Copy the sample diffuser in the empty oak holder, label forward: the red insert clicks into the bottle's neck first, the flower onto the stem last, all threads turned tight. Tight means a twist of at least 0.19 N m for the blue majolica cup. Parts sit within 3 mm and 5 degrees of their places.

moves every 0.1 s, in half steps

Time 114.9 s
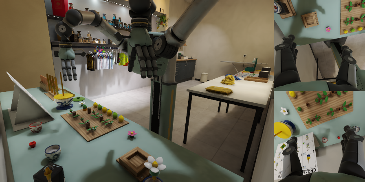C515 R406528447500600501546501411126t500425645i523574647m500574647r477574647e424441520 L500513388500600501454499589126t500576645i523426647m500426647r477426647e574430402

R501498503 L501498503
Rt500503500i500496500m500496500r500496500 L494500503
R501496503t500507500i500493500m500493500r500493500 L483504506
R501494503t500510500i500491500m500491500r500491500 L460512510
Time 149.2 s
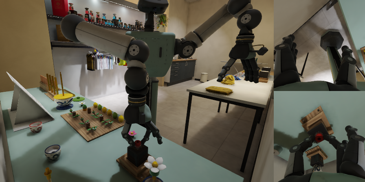C515 R500573365503600501595497530028t500475648i523577646m500521649r477577646e439475401 L607522406499600500400499492126t500576645i523426647m500426647r477426647e637429474

Rt500450500i500497501m500551501
Rt500457496m500544497
Rt500475494
Rt500487495m500512496
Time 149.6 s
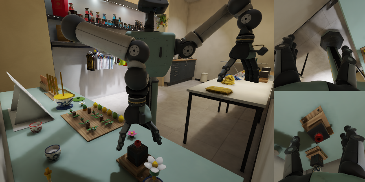C515 R500573365503600501595497530123t500430647i523574646m500570648r477574646e439475401 L607522406499600500400499492126t500576645i523426647m500426647r477426647e637429474

Rt500492496
R496496503t500498498i500498500m500501498r500498500
R496480503t500503499i500494500m500496499r500494500
R496462503t500507500i500491500m500492500r500491500
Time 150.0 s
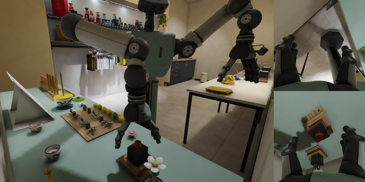C515 R499571365503600501595497530124t500428645i523569647m500570647r477570647e439474401 L607522406499600500400499492126t500576645i523426647m500426647r477426647e637429474

R489440503498496499500t500509500i500490500m500491500r500490500
R475430504500488500500t500510500i500490500m500490500r500490500e483442518
R439454507500476500500t500509500i500490500m500490500r500490500e465442526
R403484510500464500500t500507500i500489500m500489500r500489500e437466532
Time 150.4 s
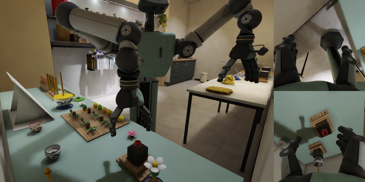C515 R490560366503600501590497543100t500439645i523557647m500557647r477557647e433464405 L608522406499600500400499492126t500576645i523426647m500426647r477426647e637429474

R380510511500454500500t500506500i500495500m500495500r500495500
R371518511500450500500t500506499i500495500m500495500r500495500
R367522514499450502500t500504500i500499500m500499500r500499500
R371520514499450502500t500500501i500496500m500496500r500496500
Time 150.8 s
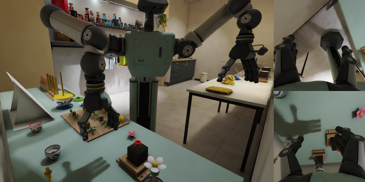C515 R462564368503600502568497573090t500445645i523551647m500552647r477552647e414463414 L607522406499600500400499492126t500576645i523426647m500426647r477426647e637429473

R370522515501448503500t500498500i500499500m500499500r500499500
R372522512499450502500t500502499i500499500m500498500r500499500
R370524513499450502500t500502499i500499500r500499500e436530549
R374526513499450502500t500509500i500496500m500495500r500496500e443538546
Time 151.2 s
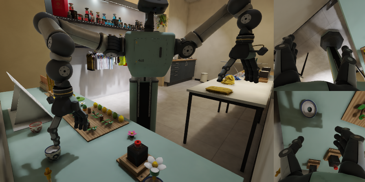C515 R434569371502600503536497593087t500445645i523550647m500550647r477550647e398468426 L607522406499600500400499492126t500576645i523426647m500426647r477426647e637429474

R395528513499458502500t500502500i500499500m500499500r500499500e460530535
R416526511499466502500t500502500i500501500m500501500r500501500e476518523
R447520505499478502500e483522514
R470516504499488502500e489524508
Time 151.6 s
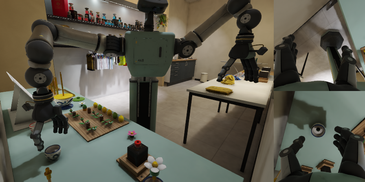C515 R418575372501600503515497599083t500448645i523549647m500550647r477550647e391473433 L607522406499600500400499492126t500576645i523426647m500426647r477426647e637429473

R486508504e497514501
R496500503500498500500e502504496
Re503502495
hold
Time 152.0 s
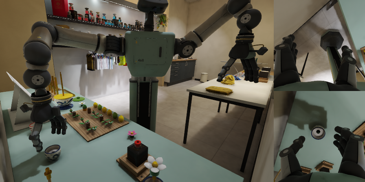C515 R416576373501600503513497599083t500449645i523550647m500550647r477550647e390475433 L607522406499600500400499492126t500576645i523426647m500426647r477426647e637429473

hold
R502498501
hold
R504498502
R504498502
hold
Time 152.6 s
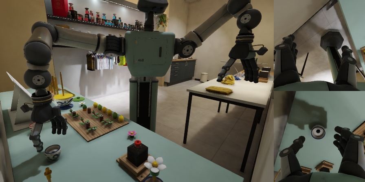C515 R417576372501600503513497599083t500449645i523550647m500550647r477550647e390475433 L607522406499600500400499492126t500576645i523426647m500426647r477426647e637429473

R502498501
hold
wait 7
R498498504
hold
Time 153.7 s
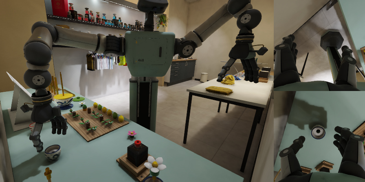C515 R417576372501600503513497599083t500449645i523550647m500550647r477550647e390475433 L607522406499600500400499492126t500576645i523426647m500426647r477426647e637429473

R501498503
hold
R502500501t500501500i500498500m500498500r500498500
R504510500t500505500i500495500m500495500r500495500
R505524498499500502500t500508500i500491500m500492500r500491500
R504538500t500511500i500489500m500490500r500489500
